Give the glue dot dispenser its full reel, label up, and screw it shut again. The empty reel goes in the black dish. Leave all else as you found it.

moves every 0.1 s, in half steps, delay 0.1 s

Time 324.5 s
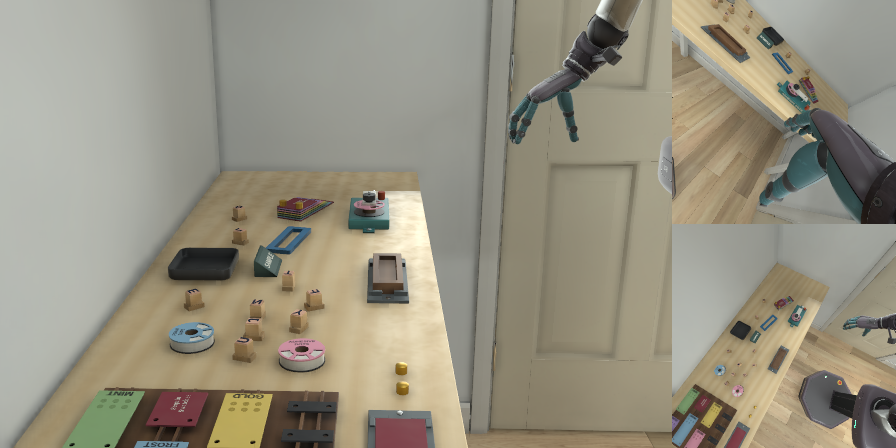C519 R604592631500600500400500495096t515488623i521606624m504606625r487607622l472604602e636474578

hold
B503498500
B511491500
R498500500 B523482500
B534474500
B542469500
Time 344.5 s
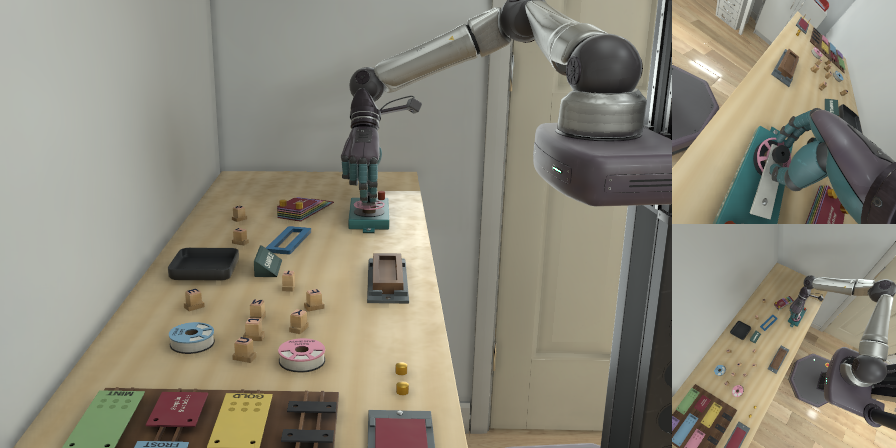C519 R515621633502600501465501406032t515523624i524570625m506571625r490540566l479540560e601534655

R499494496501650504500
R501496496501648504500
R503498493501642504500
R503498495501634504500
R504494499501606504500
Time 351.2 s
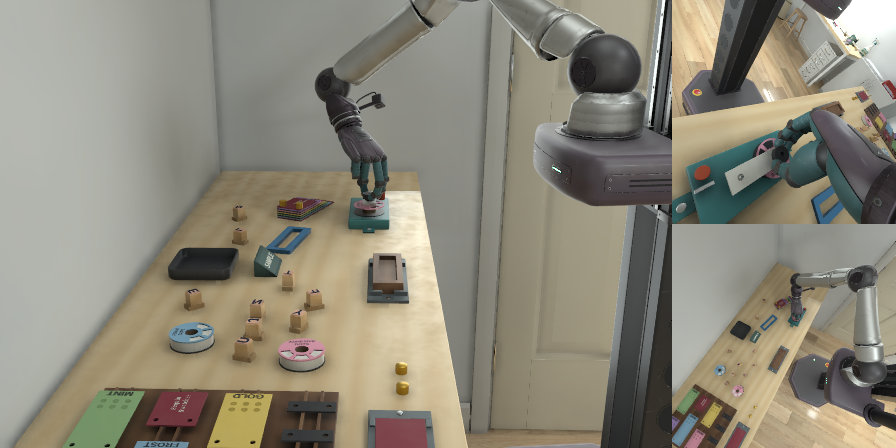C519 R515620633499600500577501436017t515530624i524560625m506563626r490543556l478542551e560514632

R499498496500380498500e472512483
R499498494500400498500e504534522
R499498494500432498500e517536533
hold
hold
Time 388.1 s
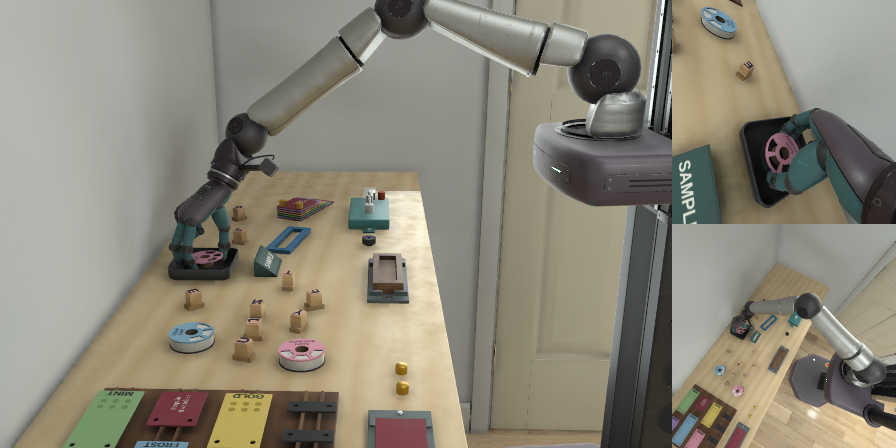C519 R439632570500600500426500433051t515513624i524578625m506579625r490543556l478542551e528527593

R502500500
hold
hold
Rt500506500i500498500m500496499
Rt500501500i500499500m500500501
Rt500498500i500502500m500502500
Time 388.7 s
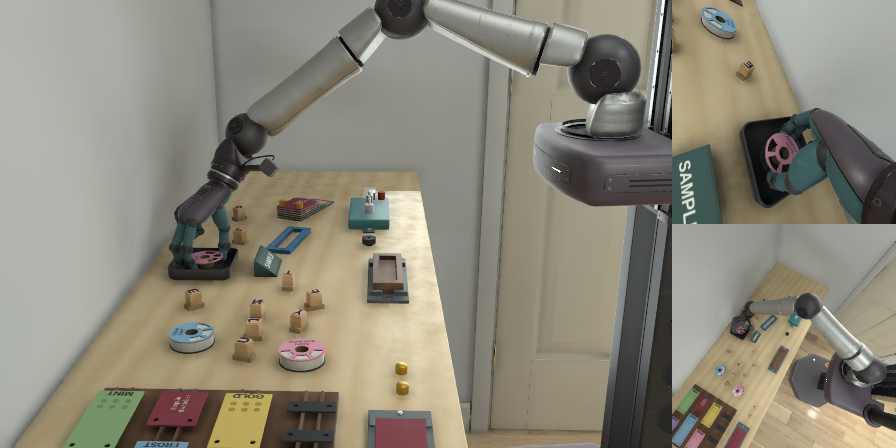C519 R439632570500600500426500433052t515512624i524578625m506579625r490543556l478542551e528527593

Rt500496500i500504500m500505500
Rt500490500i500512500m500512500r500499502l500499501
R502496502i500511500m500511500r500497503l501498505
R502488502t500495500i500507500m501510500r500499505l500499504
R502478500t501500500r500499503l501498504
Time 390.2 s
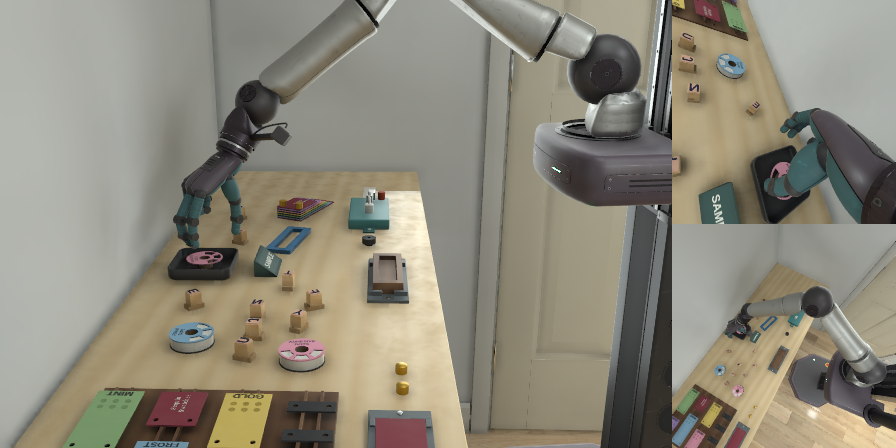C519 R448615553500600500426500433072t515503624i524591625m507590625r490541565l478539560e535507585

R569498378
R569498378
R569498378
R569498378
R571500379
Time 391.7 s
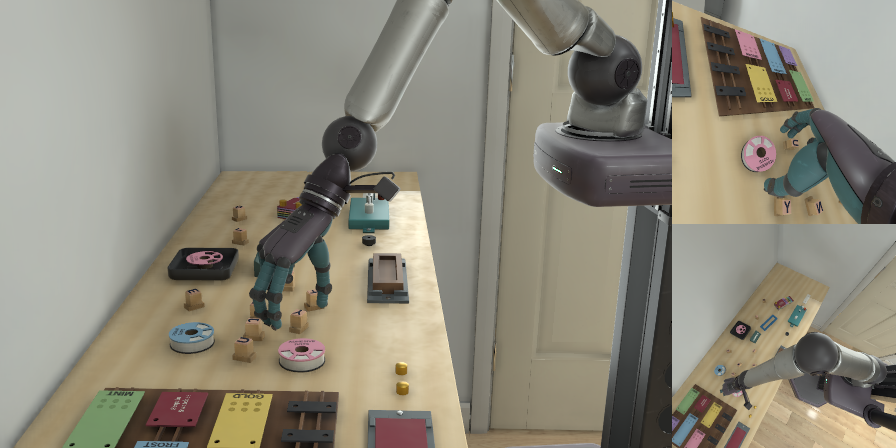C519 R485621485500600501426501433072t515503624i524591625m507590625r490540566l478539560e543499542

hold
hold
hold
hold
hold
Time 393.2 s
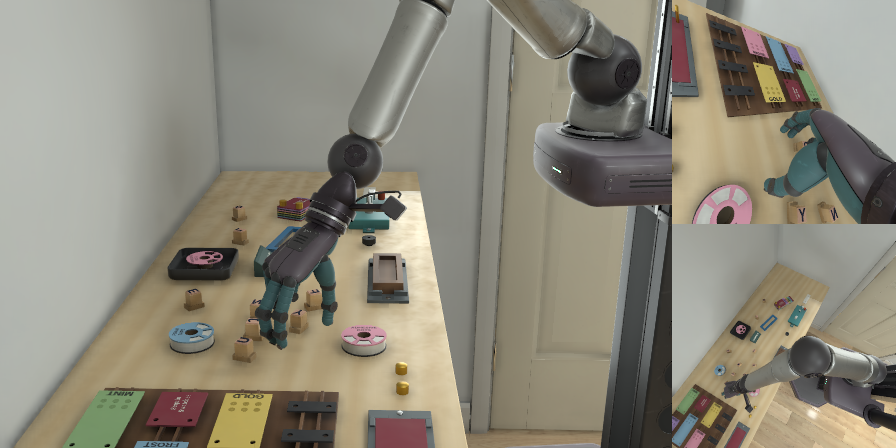C519 R486624485500600500426500433073t515503624i524591625m507591625r490540566l478539560e542501542

R548480523
R568486533e506470548
R586492542
R593502544
R584512540
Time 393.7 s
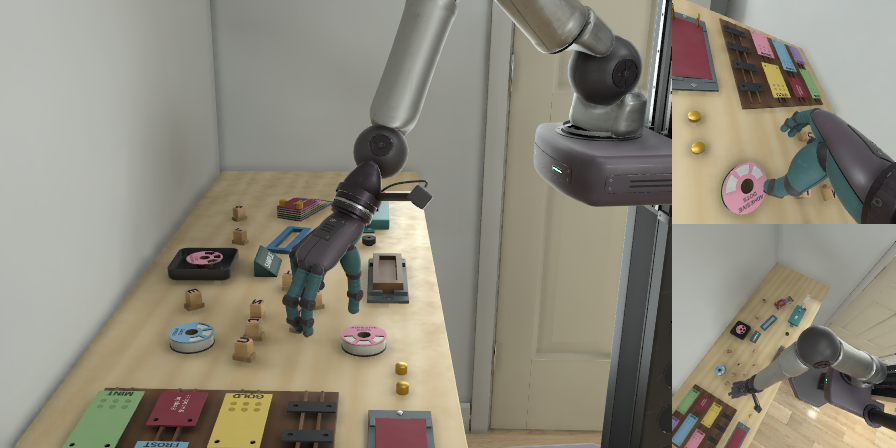C519 R498621490500600500425500433076t515501624i524592625m507592625r490540566l478539560e543496551

R566524532
R540534518
R520540510
R509540504
R505536503
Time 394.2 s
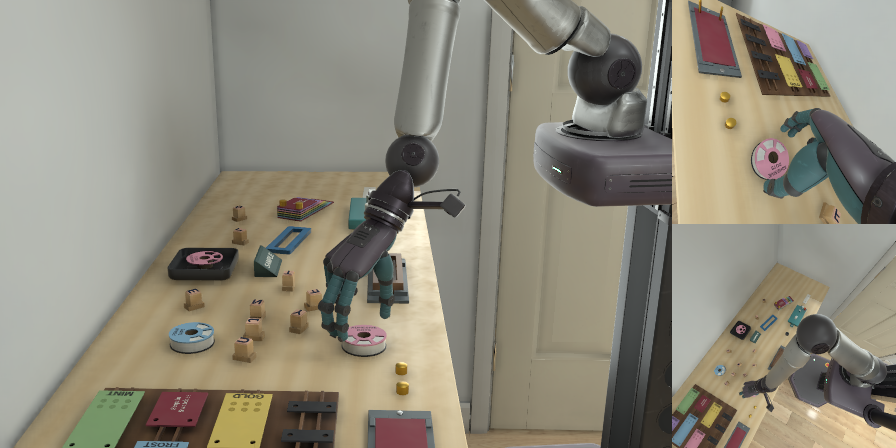C519 R506629494500600500426500433076t515501624i524592625m507592625r490540566l478539560e539499556

R503528504
R502522502
hold
R500506502
hold
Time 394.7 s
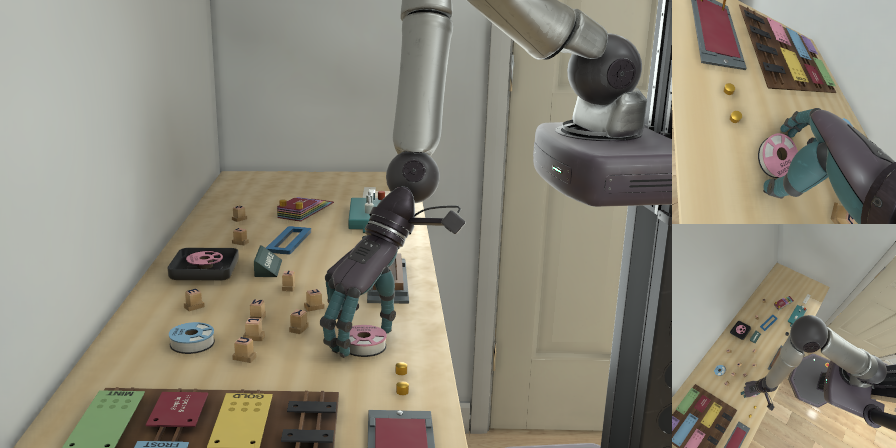C519 R506632494500600500426500433076t515501624i524592625m507592625r490540566l478539560e536503556

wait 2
Rt500505500i500494500m500495500
hold
Rt500505500i500494500m500495500
Rt500505500i500494500m500495500
Rt500505500i500494500m500495500
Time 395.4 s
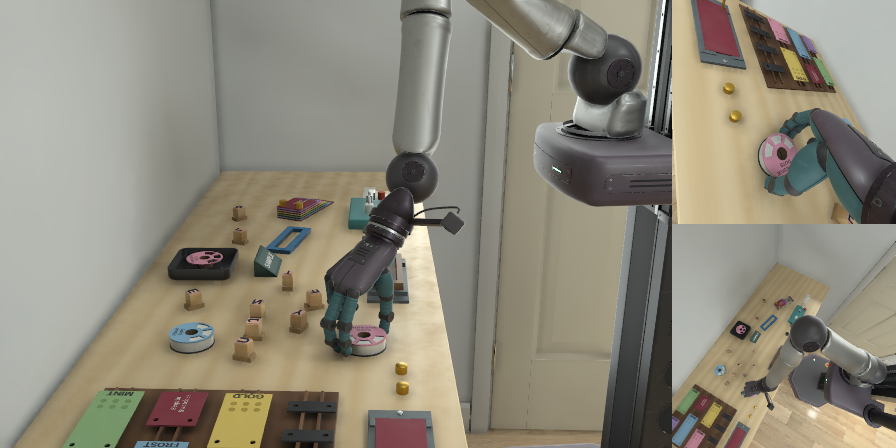C519 R506632494500600500426500433063t515507624i524585625m507586625r490540566l478539560e536504556

Rt500504500i500494500m500495500
Rt500499500i499500500m500495500
Rt500501500i500499500m500499500
Rt500508500i500497500m500498500r500500499l501500499
Rt501515499i500494500m500496499r500500497l501500497
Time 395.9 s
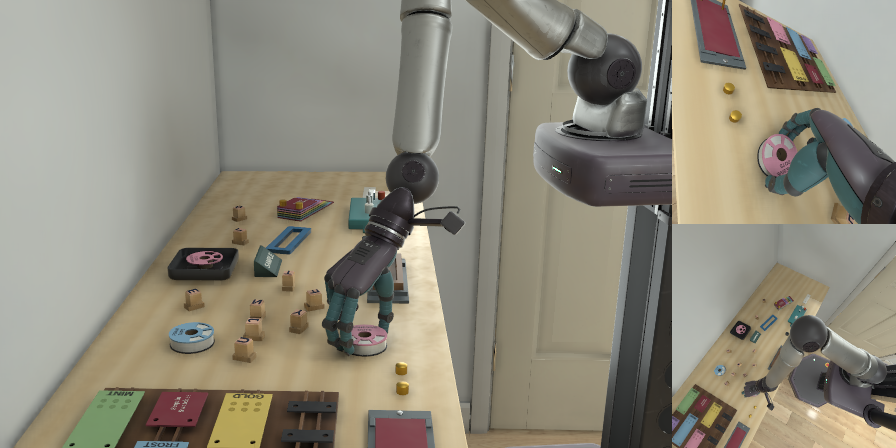C519 R506632494500600500426500433059t515508624i524582625m507582625r490540566l479539559e536504556

Rt501516499i499493500m500494499
R502490502r500500497l501500497
R502482502t501515499i499490499m500492499r500500497l501501497
R502466502
R502454502i499491499r500500497l500500498
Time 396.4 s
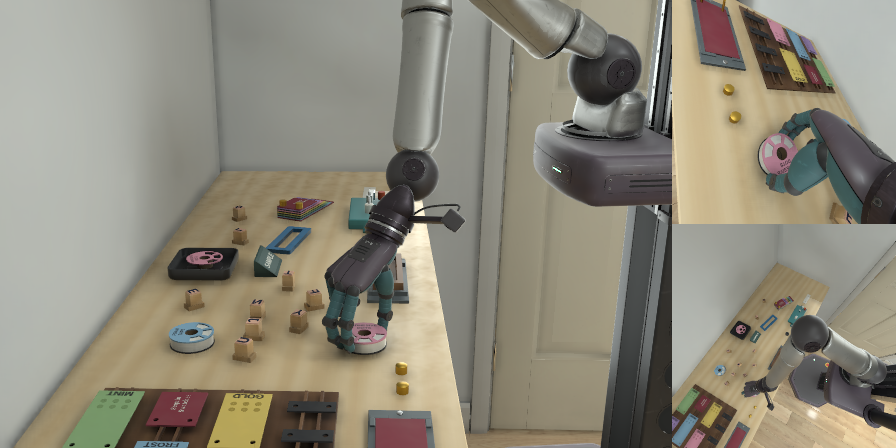C519 R506630494500600500426500433057t515510624i524581625m507582625r490540561l479540555e537502556

R502438508r500500497l500500498
R504426518
R503422546
R506428580r500501499l500501499
R509448613
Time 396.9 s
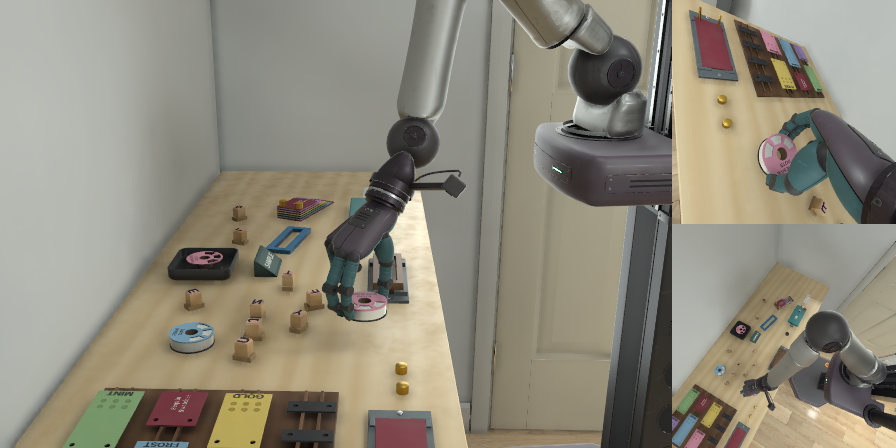C519 R506617499500600500426500433057t515510624i524581625m507582626r491540558l479540553e546490560

R511468633
R511486643r499501499l500501499
R511494647
R511496647
R514498648r500502499l500501499
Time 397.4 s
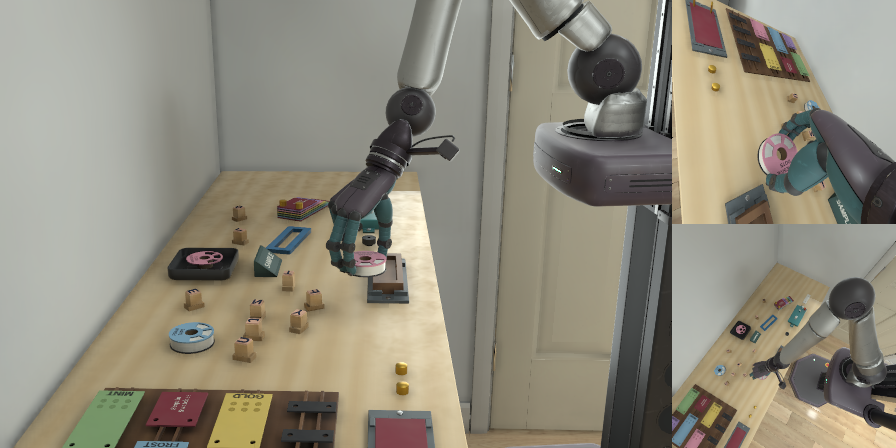C519 R508614526500600500426500433057t515510624i524581625m507582626r490541557l478541551e551487586

R514498648
R512498649
R512498649
R512498649
R512500649
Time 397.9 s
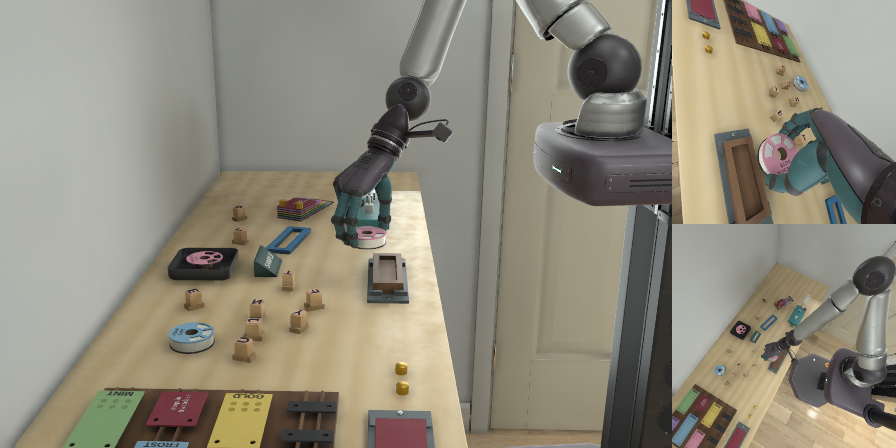C519 R510613558500600500426500433057t515510624i524581625m507582626r490543556l478542551e563490613

R512498649
R512498649e599530594
R512498649e596530581
R511500647e592530569
R511498647e588532560
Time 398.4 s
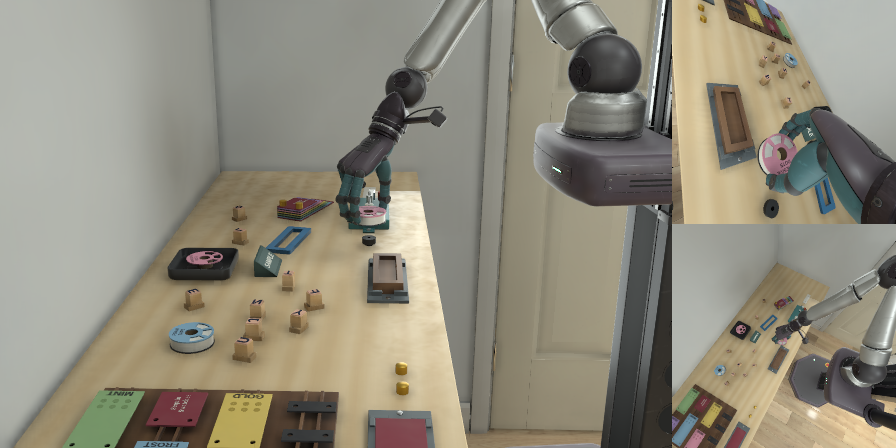C519 R512613584500600500426500433057t515510624i524581625m507582626r490543556l478542551e582496632

R511498647e582532553
R512498649e577532546
R511498647e567534539
R511500647e558536535
R512502638e547536531
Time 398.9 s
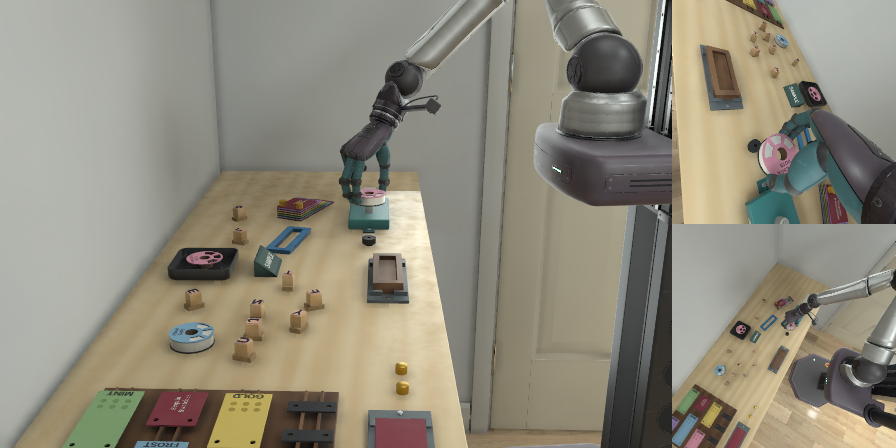C519 R514613613500600500426500433057t515510624i524581625m507582626r490543556l478542551e597503642

R511506626e536536527
R510512600
R509520574
R504524542
R502524522
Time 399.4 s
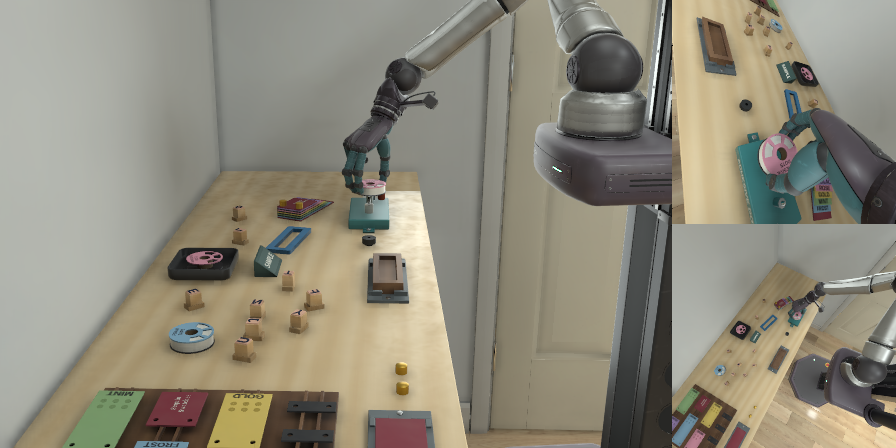C519 R515616632500600500426500433057t515510624i524581625m507582626r490543556l478542551e602509646

R501522506
R500518502
R502514498
R502510498
hold
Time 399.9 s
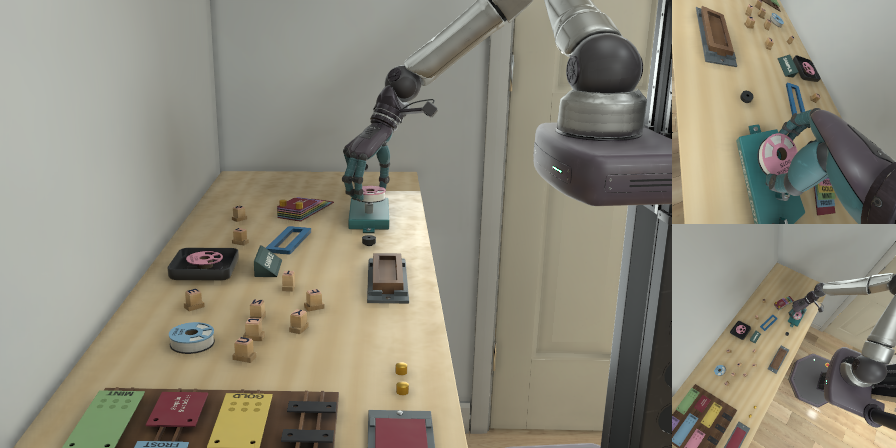C519 R515620633500600500426500433057t515510624i524581625m507582626r490543556l478542551e601512648

R502502498
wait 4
R501498496
R501498494
hold
hold
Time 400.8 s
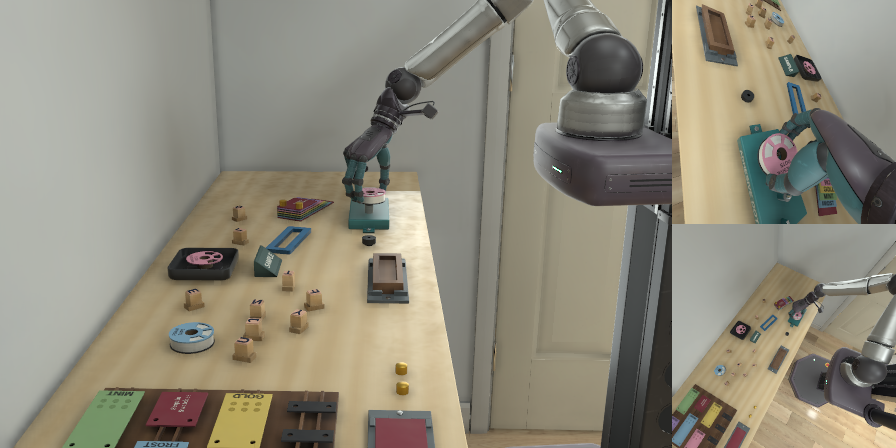C519 R515620633500600500426500433057t515510624i524581625m507582626r490543556l478542551e601512648

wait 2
R500500498
R498502500
R498506500
R498510500
R500512498
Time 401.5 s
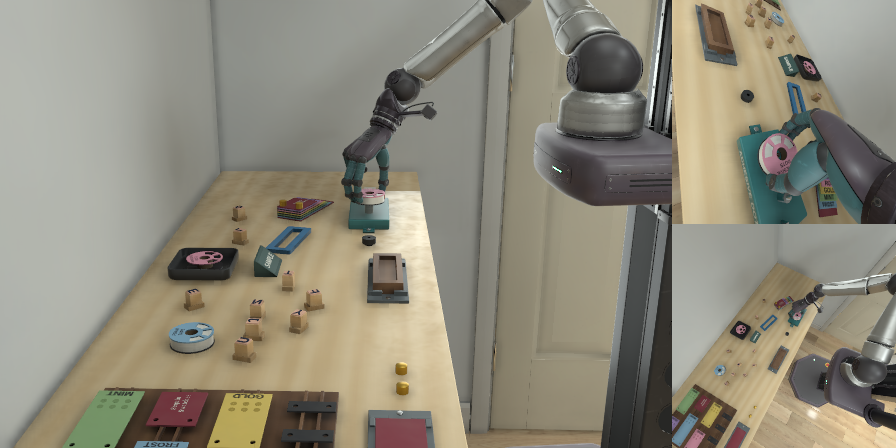C519 R515621633500600500426500433057t515510624i524581625m507582626r490543556l478542551e600513648

R502516498
R502520498
R502524498
R502524498
R502520498
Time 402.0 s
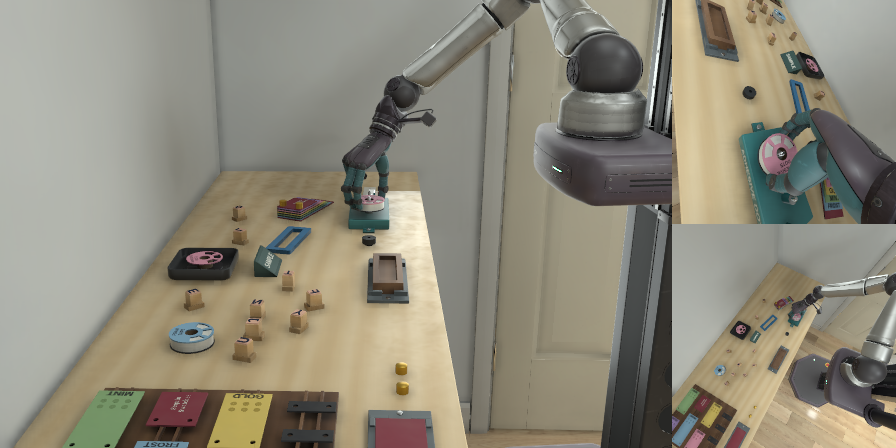C519 R515625633500600500426500433057t515510624i524581625m507582626r490543556l478542551e599516649

hold
hold
hold
hold
Rt500512500i500494500m500495499
Rt500504500i500498500m500498500
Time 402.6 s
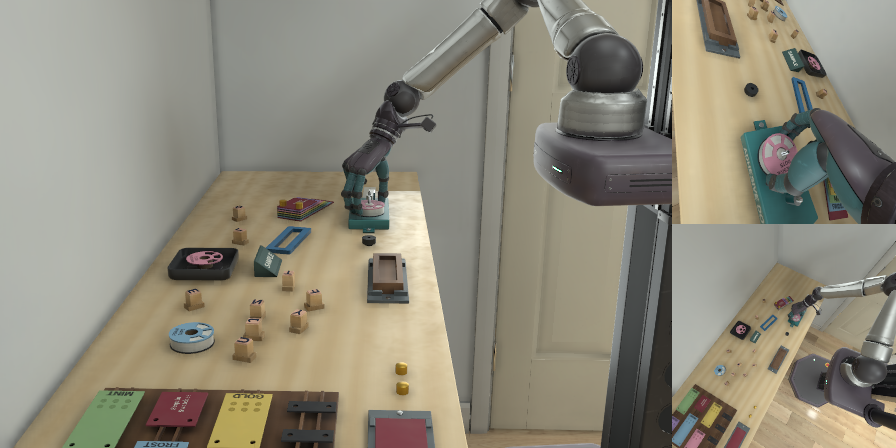C519 R515627633500600500426500433057t515509625i524581626m507582626r490543556l478542551e599517650

Rt500499500i500501500m500501500
Rt500497500i500503500m500503500
Rt500495500i500505500m500505500
R502498500t500493500i500509500m500509500r500498504l500498503
R502492500t500496500i500507500m500507500r500499504
R502482500m500503500r500498507l501498506
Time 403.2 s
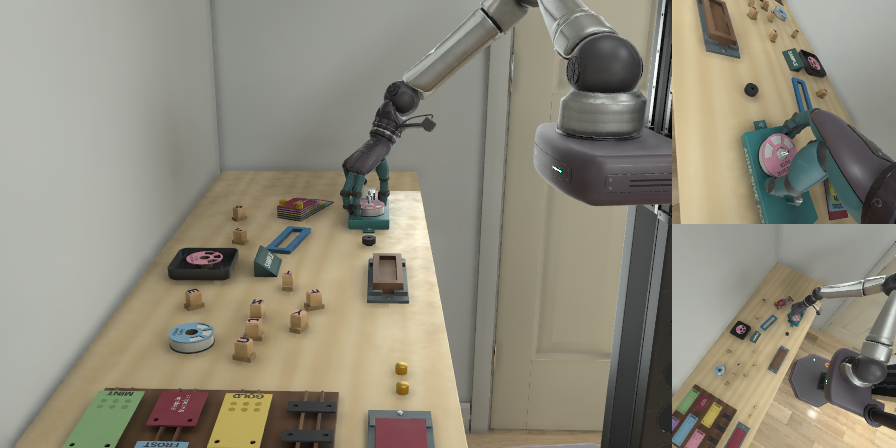C519 R515627633500600500426500433073t515502625i524590626m507591626r490541559l478540553e599517650

R500462498t500501500l501500504
R502446498r500500504l500500502
R502438498r500500502l500500502
R502442498r500500502
R502458498
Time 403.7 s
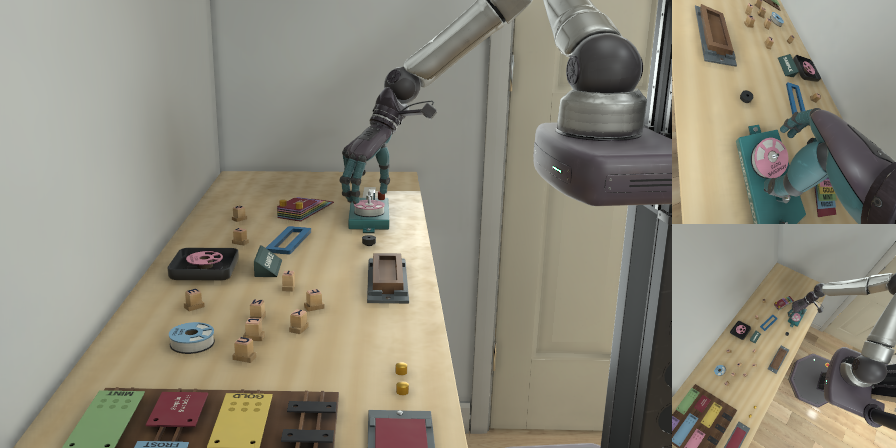C519 R515617633500600500426500433073t514503625i524591626m507591626r490540565l478540558e601511647

R502476498r500500501l500500501
hold
hold
Rl501500501
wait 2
Rt501498500i499502500m499495499
Rt501494500i496507500m498477491
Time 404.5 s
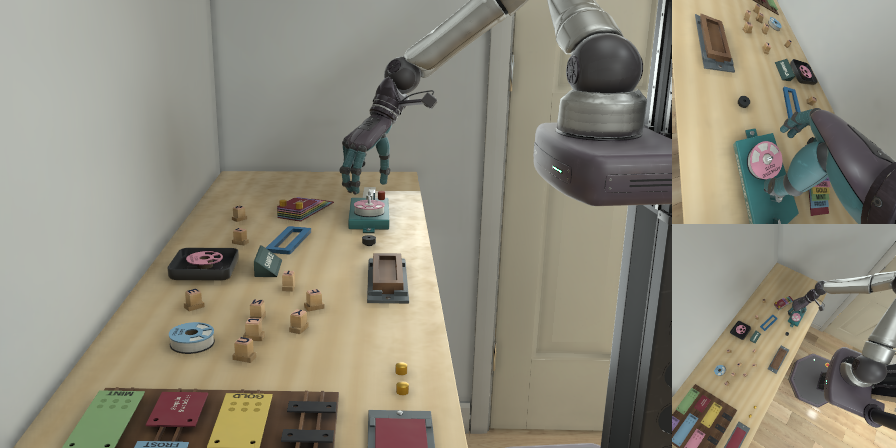C519 R515615633500600500426500433073t514503625i524591626m507591626r490540566l479540559e602509646

Rt500489499i493511499m498462473
Rt500488498i493511498m500462459l500499500
Rt500491498i495507498m503477461
Rt500495499
hold
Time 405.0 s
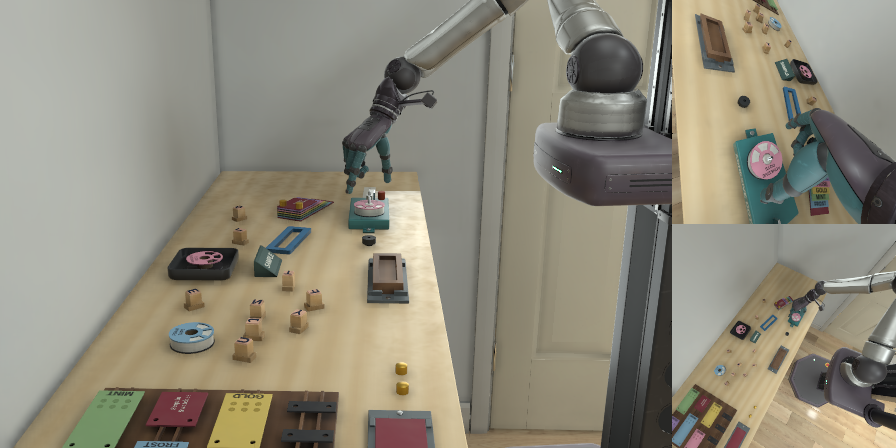C519 R515615633500600500426500433071t515488623i515605624m506544578r490540566l479539559e602509646

Rm500500496
hold
Rm500500499
Rt500502501i500498501
R501498506500506500500t501516501i500483499
R502498518500516500500t501517500i500482498
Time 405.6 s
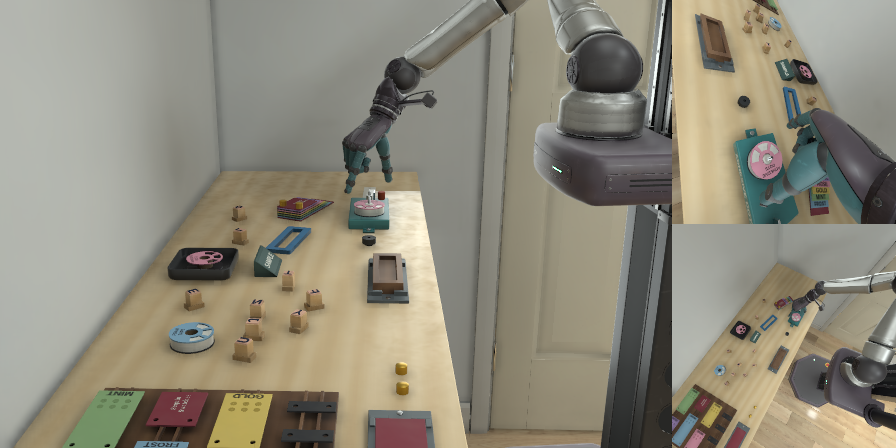C519 R515615633500600500425500434065t515492624i515600625m506543574r490540566l479539559e602509646

R503498536500524500500t500513498i500487495
R505498554500530500500t500508493i501487484
R505498575500532500500t500511486i501489486
R506498591500532500500t500510485i501491489
R507498603500532500500t500509489i500498497
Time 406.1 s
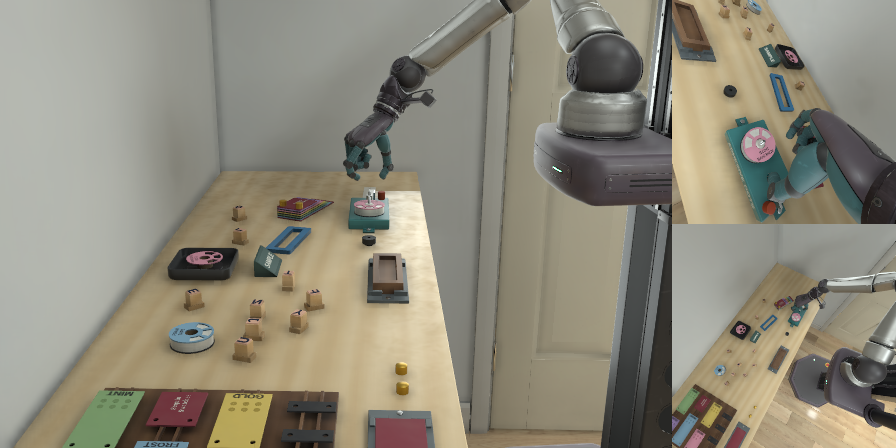C519 R515615644500600500414500449030t516514611i516576608m506543574r490540566l479539559e604508646

R508498609500532502500t500504495i500499499
R509500613500532500500t500503498
R509500613500532500500t500501500i500497500m500500499
R507500613502532500500i500500501m499500500
R507504613502532500500t500502500i500498500m500500499
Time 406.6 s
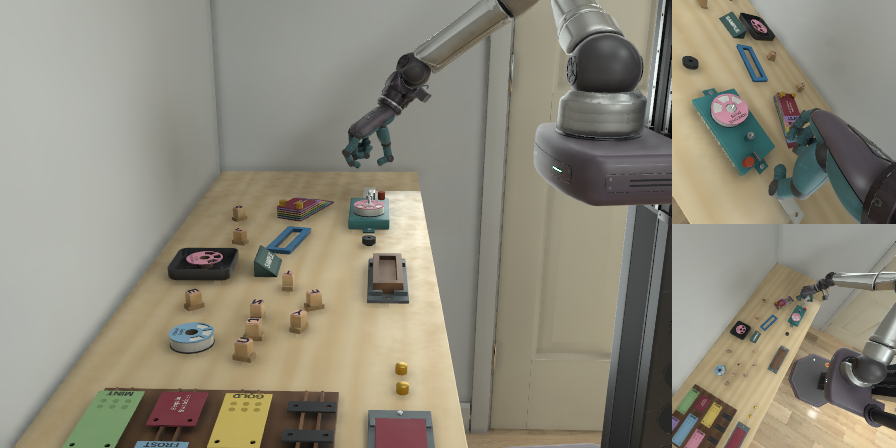C519 R517615666500600499405500468024t516519606i516573607m506543574r490540566l479539559e606512648

R507516607502532500500t501500500i500501500m500500501
R506534599502532502500
R506552578502532502500t500499500
R504564552500532500500
R504564528500532500500
